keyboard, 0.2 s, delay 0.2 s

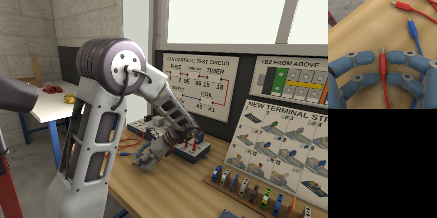R -84 428 579, -73 68 2, 3 0 100, 14, tips 18 -17 131, 18 13 131, -18 14 131, -18 -14 131. Base. Camera 1246, 2 32 95, 100 -5 0

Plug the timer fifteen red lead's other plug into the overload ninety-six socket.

> a1 x13 thumb 0 3 0 index 0 -3 0 middle 0 -3 0 ring 0 3 0
